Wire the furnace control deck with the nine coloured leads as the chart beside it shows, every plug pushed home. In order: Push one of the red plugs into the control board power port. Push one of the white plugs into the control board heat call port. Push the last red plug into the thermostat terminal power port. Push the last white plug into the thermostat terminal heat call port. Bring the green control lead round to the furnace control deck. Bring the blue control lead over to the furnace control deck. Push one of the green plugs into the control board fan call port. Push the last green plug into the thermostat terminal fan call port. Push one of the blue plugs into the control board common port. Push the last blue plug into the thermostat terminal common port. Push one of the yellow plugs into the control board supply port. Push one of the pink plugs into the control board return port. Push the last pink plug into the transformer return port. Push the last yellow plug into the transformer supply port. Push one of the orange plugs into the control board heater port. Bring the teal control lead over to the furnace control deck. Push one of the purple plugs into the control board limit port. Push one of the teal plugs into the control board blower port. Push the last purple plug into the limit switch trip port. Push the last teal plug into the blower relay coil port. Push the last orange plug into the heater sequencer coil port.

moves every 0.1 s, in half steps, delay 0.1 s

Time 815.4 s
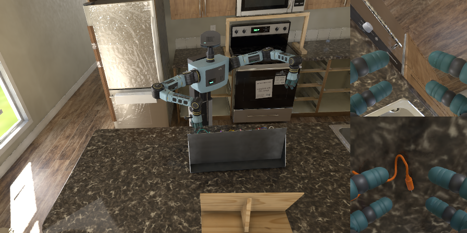C532 R517763622497600499482500598035t519474611i519526610m481526610r481474610e452697658 L701726684499600500563500578035t519526610i519474610m481475610r481526611e675680756

hold
hold
hold
hold
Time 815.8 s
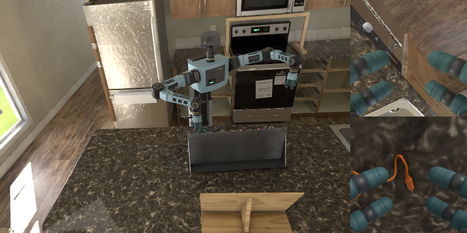C532 R517763622497600499482500598035t519474611i519526610m481526610r481474610e452697658 L701726684499600500563500578035t519526610i519474610m481475610r481526611e675680756

hold
hold
hold
hold
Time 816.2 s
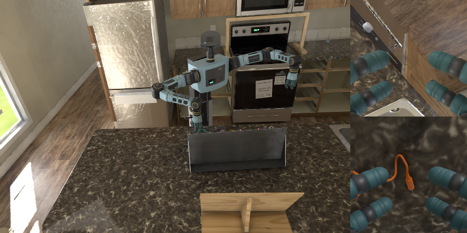C532 R517763622497600499482500598035t519474611i519526610m481526610r481474610e452697658 L701726684500600500563500578035t519526610i519474610m481475610r481526611e675680756

hold
hold
hold
hold
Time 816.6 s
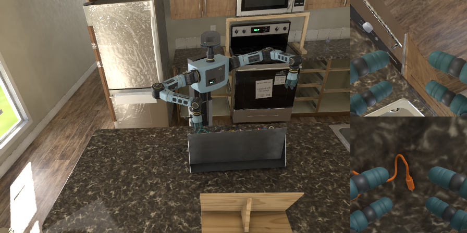C532 R517763622497600499482500598035t519474611i519526610m481526610r481474610e452697658 L701726684499600500563500578035t519526610i519474610m481475610r481526611e675680756

hold
hold
hold
hold
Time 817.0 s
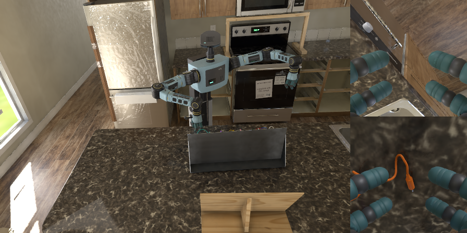C532 R517763622497600499482500598035t519474611i519526610m481526610r481474610e452697658 L701726684500600500563500578035t519526610i519474610m481475610r481526611e675680756

hold
hold
hold
hold
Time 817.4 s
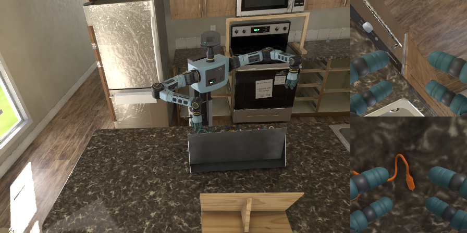C532 R517763622497600499482500598035t519474611i519526610m481526610r481474610e452697658 L701726684500600500563500578035t519526610i519474610m481475610r481526611e675680756

hold
hold
hold
hold
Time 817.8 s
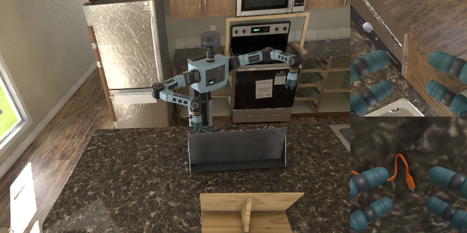C532 R517763622497600499482500598035t519474611i519526610m481526610r481474610e452697658 L701726684500600500563500578035t519526610i519474610m481475610r481526611e675680756

hold
hold
hold
hold
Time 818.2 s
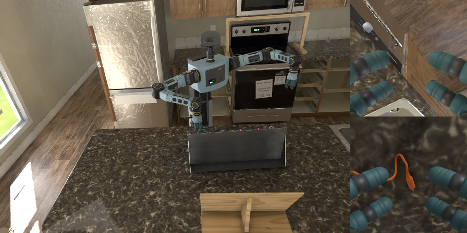C532 R517763622497600499482500598035t519474611i519526610m481526610r481474610e452697658 L701726684500600500563500578035t519526610i519474610m481475610r481526611e675680756

hold
hold
hold
hold
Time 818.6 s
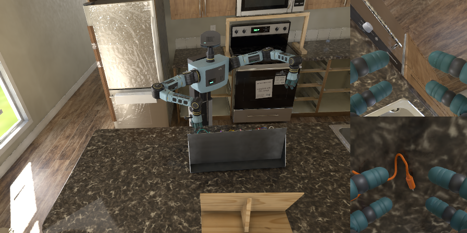C532 R517763622497600499482500598035t519474611i519526610m481526610r481474610e452697658 L701726684500600500563500578035t519526610i519474610m481475610r481526611e675680756

hold
hold
hold
hold
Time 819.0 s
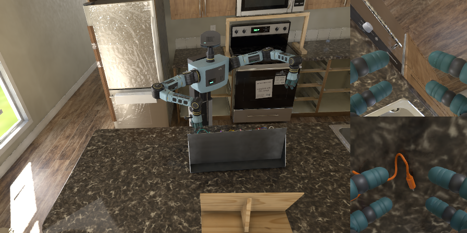C532 R517763622497600499482500598035t519474611i519526610m481526610r481474610e452697658 L701726684500600500563500578035t519526610i519474610m481475610r481526611e675680756

hold
hold
hold
hold
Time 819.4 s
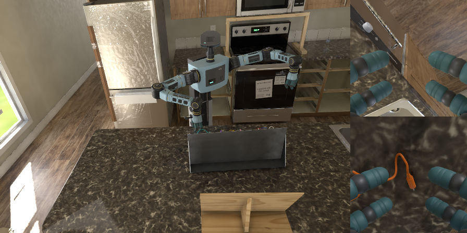C532 R517763622497600499482500598035t519474611i519526610m481526610r481474610e452697658 L701726684500600500563500578035t519526610i519474610m481475610r481526611e675680756

hold
hold
hold
hold
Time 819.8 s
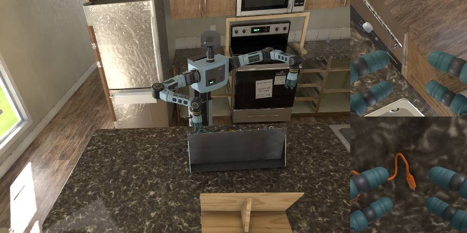C532 R517763622497600499482500598035t519474611i519526610m481526610r481474610e452697658 L701726684500600500563500578035t519526610i519474610m481475610r481526611e675680756

hold
hold
hold
hold
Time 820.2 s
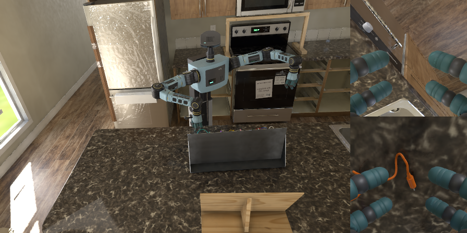C532 R517763622497600499482500598035t519474611i519526610m481526610r481474610e452697658 L701726684500600500563500578035t519526610i519474610m481475610r481526611e675680756

hold
hold
hold
hold
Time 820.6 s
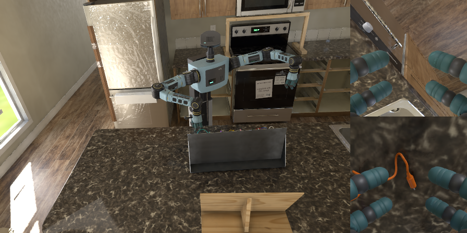C532 R517763622497600499482500598035t519474611i519526610m481526610r481474610e452697658 L701726684500600500563500578035t519526610i519474610m481475610r481526611e675680756

hold
hold
hold
hold
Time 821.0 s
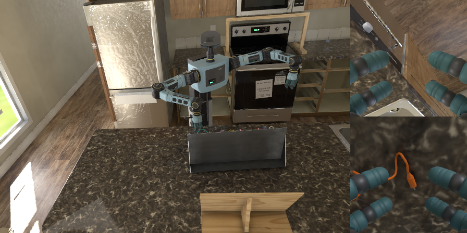C532 R517763622497600499482500598035t519474611i519526610m481526610r481474610e452697658 L701726684500600500563500578035t519526610i519474610m481475610r481526611e675680756

hold
hold
hold
hold
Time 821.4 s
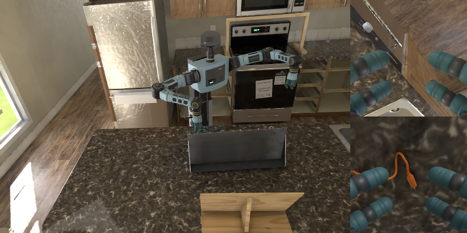C532 R517763622497600499482500598035t519474611i519526610m481526610r481474610e452697658 L701726684500600500563500578035t519526610i519474610m481475610r481526611e675680756

hold
R498500502
R500508502498492504500
R504520502499484510500
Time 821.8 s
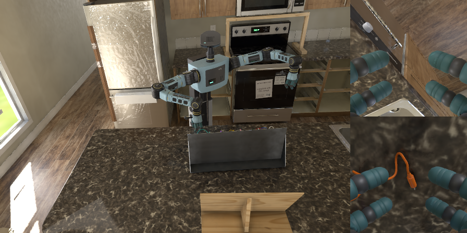C532 R517763622497600499482500598035t519474611i519526610m481526610r481474610e452697658 L701726684500600500563500578035t519526610i519474610m481475610r481526611e675680756

R510536501496472517500
R514546501494464521500
R514546503494464521500
R512538503494470517500
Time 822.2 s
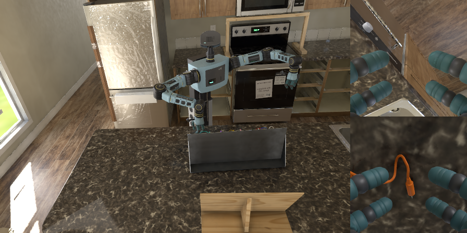C532 R518769621488599496468500595035t519474611i519526610m481526610r481474610e456696654 L701726684500600500563500578035t519526610i519474610m481475610r481526611e675680756

R506524503495480511500
R502512504
hold
hold
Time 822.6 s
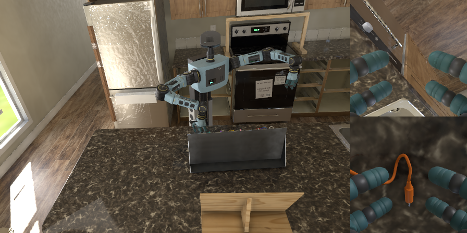C532 R520773622482598492457500590035t519474611i519526610m481526610r481474610e460696649 L701726684500600500563500578035t519526610i519474610m481475610r481526611e675680756

hold
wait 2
R500506502t500503499i500496499m500496499r500503499
R500516502
R498530502t500503499
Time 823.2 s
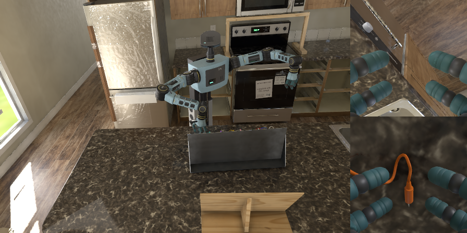C532 R520773622482598492457500590033t519475610i519525610m481525610r481475610e460696649 L701726684499600500563500578035t519526610i519474610m481475610r481526611e675680756

R498540502t500506499i500494499m500494499r500504499
R498540502m500494499r500506499
R500532502t500505500i500495500
Rt500505500i500495500m500495500r500505500
